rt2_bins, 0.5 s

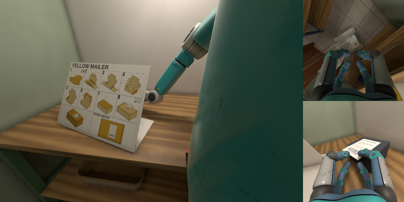R 556 -509 928, 99 -3 -10, -10 -60 -79, 31, tips 0 -21 123, 23 0 123, 0 23 123, -20 0 124. L 372 131 987, -14 7 -99, 96 26 -12, 27, tips 0 21 123, 20 0 123, 0 -20 123, -20 0 123. Base. Head -60 25. Camera 122 -80 1154, 45 -78 -43, -87 -50 0

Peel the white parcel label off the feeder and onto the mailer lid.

0 137 125 128 128 128 128 228 128 134 128 123 128 128 128 123 128 134 128 128 128 128 128 128 128 128 200 128 128 128 128 128 128 128 128 128 128 128 128 128 128 128 128 128
